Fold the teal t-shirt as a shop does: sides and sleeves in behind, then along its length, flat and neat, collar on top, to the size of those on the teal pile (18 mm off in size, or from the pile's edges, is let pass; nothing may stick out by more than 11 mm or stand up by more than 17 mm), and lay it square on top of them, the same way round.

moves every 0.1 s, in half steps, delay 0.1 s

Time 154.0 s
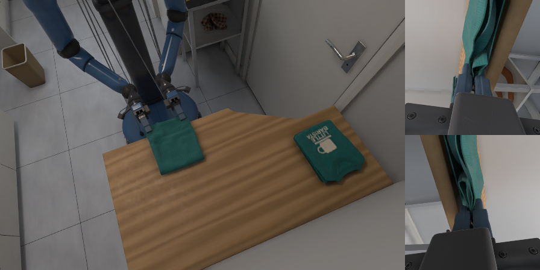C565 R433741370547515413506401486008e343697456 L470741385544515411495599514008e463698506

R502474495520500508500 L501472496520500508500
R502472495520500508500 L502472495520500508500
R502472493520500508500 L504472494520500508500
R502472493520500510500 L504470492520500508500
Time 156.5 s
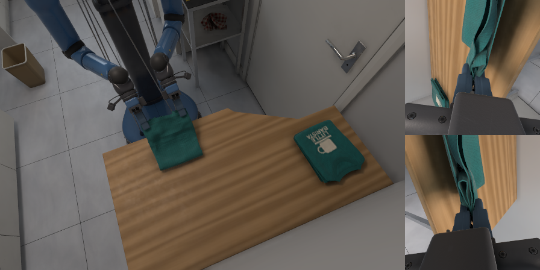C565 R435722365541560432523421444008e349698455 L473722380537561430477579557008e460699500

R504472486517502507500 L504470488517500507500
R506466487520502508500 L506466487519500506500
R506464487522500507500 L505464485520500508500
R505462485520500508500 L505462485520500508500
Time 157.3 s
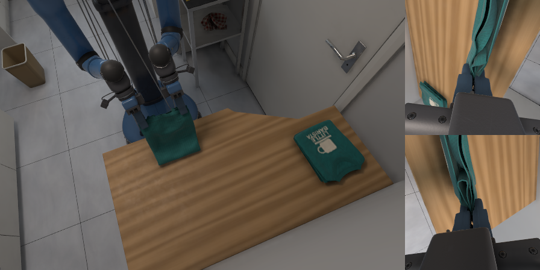C565 R438706359532582452530443424008e369698438 L475706374528582450470557576008e459698475

R505464490515500505500 L504464488515500505500
R505466490512500504500 L505464490513500506500
R503468490510500505500 L505468490512498504500
R504472492510500505500 L504472492510498503500
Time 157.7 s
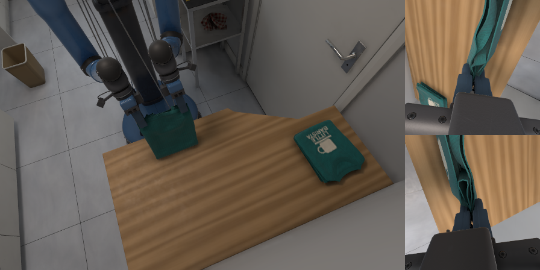C565 R439698356528588461533453418008e379695426 L476697371524588460467547582008e460694459

R502476493508500504500 L502476495507500502500
R501486496 L501486497
L500496500503500501500
hold
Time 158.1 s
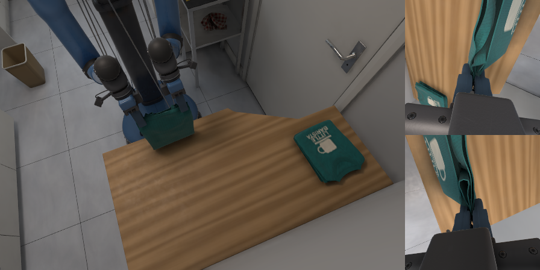C565 R439695355527590465534457416008e382693422 L476694370523590463466543584008e460692454

L500498500
hold
R500494500 L500494500
R500480500e502482499 L498480501e501482502
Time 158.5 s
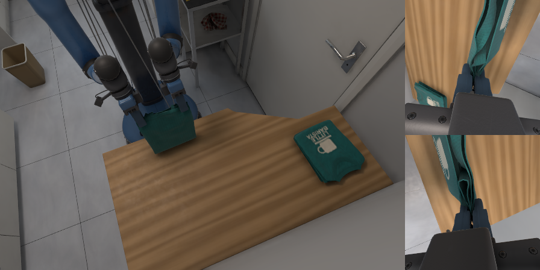C565 R439694355527589464534457416008e382693422 L477694370523590463466543584008e460692453

R500462500e502464499 L498464501e499464503
R501452502e501456497 L500452500e500456500
R499448503e505456496 L501448502e501456496
R498454501e503458497 L501452502e499458498
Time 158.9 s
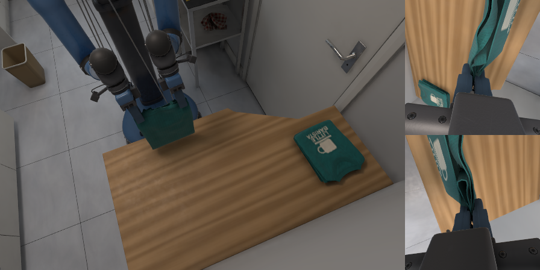C565 R439684355527589464534456417008e383684421 L476684370523590463466543584008e460683453

R500462500e500460500 L500462500e499462503
R500474500e496464506 L500472500e499464509
R500486500e494476506 Le500478511
hold
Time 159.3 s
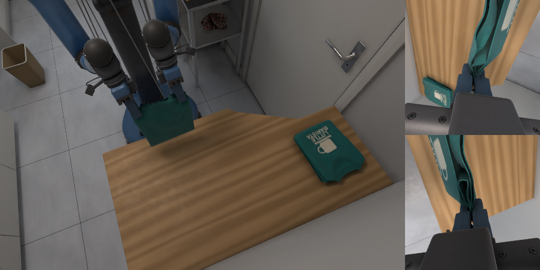C565 R439678355527589464534457416008e383678421 L477678370523590463466543584008e460677453

hold
R500498500
hold
hold
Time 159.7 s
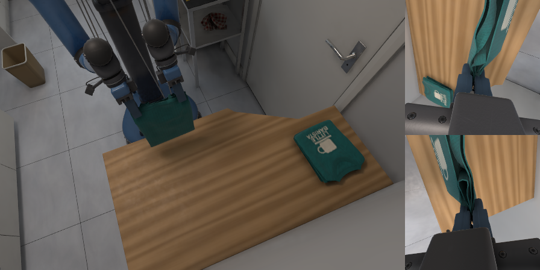C565 R439678355527589464534457416008e382677422 L477678370523590463466543584008e460676454

hold
hold
hold
hold
hold
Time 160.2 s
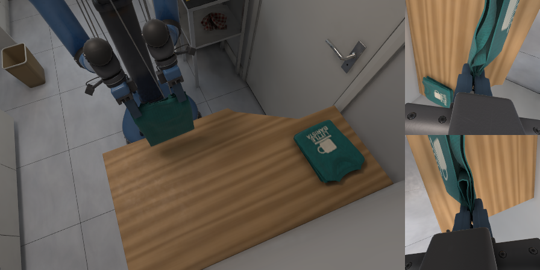C565 R439678355527589464534457416008e382677422 L476678370523590463466543584008e460676454

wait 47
B501501500
B504504501
B507508502
B511512503
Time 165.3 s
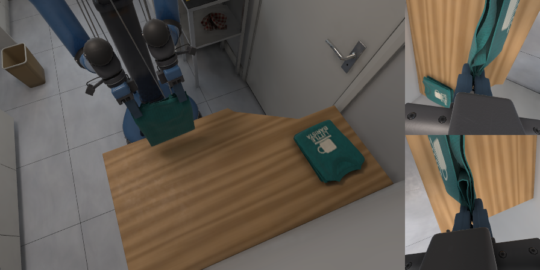C565 R441678355527589464534456417008e384677421 L478678370524590463466543584008e463676453

B514515503
B517519504
B520522504
B523525505
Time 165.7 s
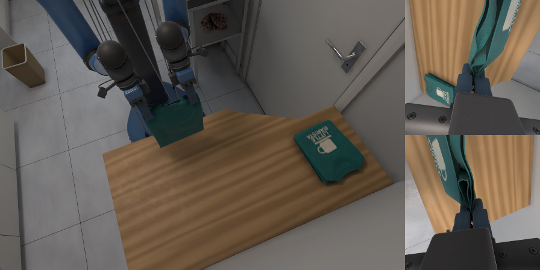C565 R453678352528589465535456417008e396677418 L490678367524590464465543583008e473676451

B525527506
B527529507
B529531507
B531534507
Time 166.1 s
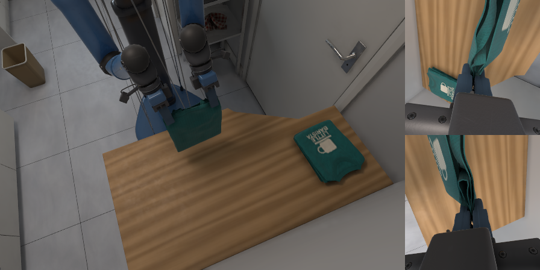C565 R470678348528589465536456418008e409677413 L507678364525590464464543583008e486676447

B533536507
B535538508
B536539509
B536539509
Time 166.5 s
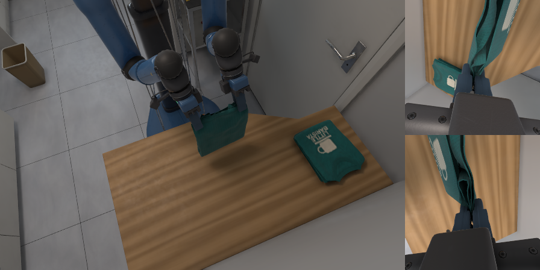C565 R498678341529589466539456419008e437677405 L534678359526590465461543582008e513676441

B536540508
B537540508
B537540509
B536539509
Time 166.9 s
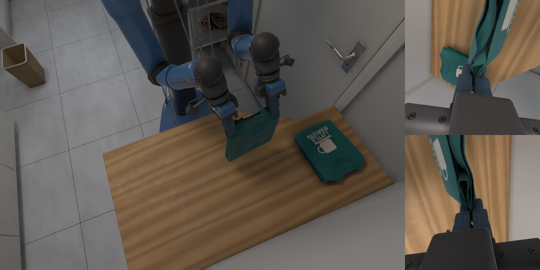C565 R521678337530589467540457420008e456677400 L557678355526590465460543581008e531676438

B535539508
B535538508
B534537508
B532535507
